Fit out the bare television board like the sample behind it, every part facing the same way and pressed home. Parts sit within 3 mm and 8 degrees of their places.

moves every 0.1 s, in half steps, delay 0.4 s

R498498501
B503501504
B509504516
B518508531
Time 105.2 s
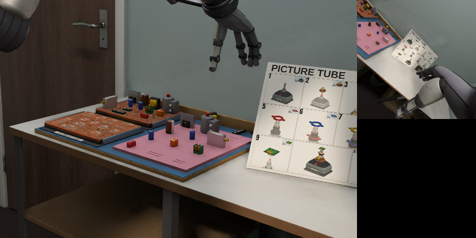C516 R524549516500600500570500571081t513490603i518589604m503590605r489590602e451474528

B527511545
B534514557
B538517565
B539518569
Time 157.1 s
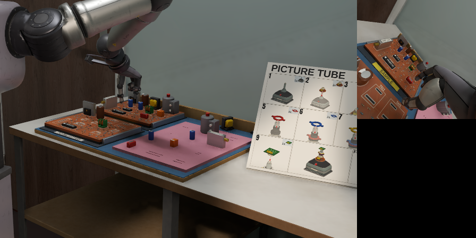C516 R466608676501600502560498580034t513508604i512571605m506538559r492535551e486524603

R648506464497502499500
R634512467e506526471
R614516472497500499500
R579520481497500499500
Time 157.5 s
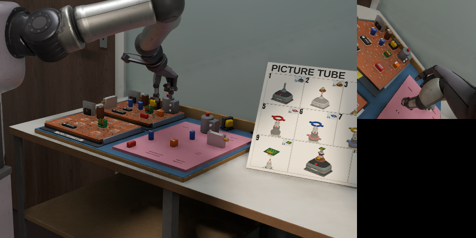C516 R494606669500600500561500579033t513508605i512571605m506537562r492534555e491529584

R548520488
R520514495
hold
hold
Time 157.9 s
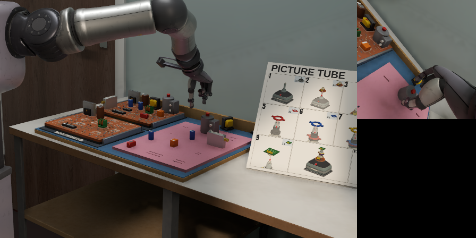C516 R519609663499600499562501579033t513508605i512571605m506537562r492534555e493534578

hold
R498506501
R497516502503500501500
R497524502
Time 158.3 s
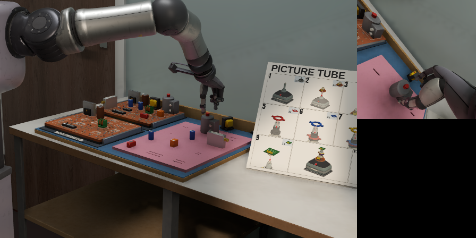C516 R525612662500600498562502579033t513508605i512571605m506537562r492534555e493534579

R497526502503502501500
R497526502502502499500
R497522502
R497518502
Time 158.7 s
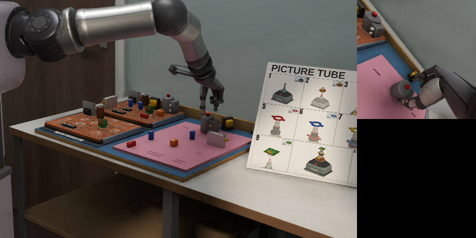C516 R525613662500600499562501579033t513508605i512571605m506537562r492534555e493534580

R497512499
R497506499
hold
hold
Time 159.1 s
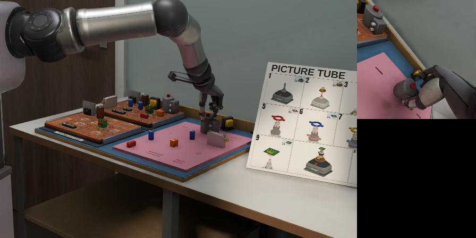C516 R525618662500600500562500578033t513508605i512571605m506537562r492534555e493535582

hold
Rt500505500i500495500
hold
Ri500495500
Rt500504500i500495500
Rt500504500i500495500
